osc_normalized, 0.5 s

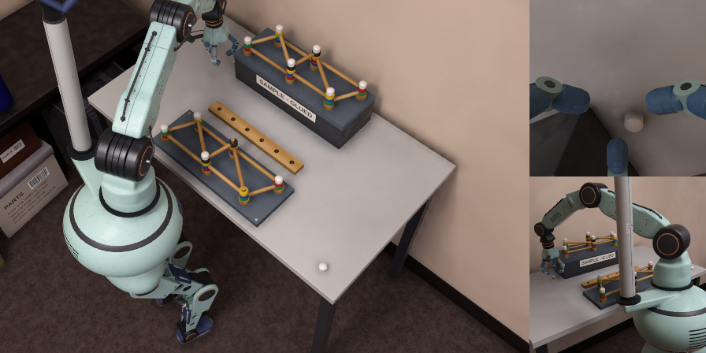R 471 403 68, 2 -9 -100, 67 74 -5, 46, tips 0 -31 133, 27 16 132, -27 15 132. Base. Camera -190 -947 1576, 29 47 -83, 84 -53 -1

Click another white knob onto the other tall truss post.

[0.343, 0.021, -0.231, -0.033, -0.005, -0.060, 0.34, 0.000, 0.000, 0.000, 0.000, 0.000, 0.000, 0.000, 0.000, 0.000, 0.000, 0.000, 0.000]
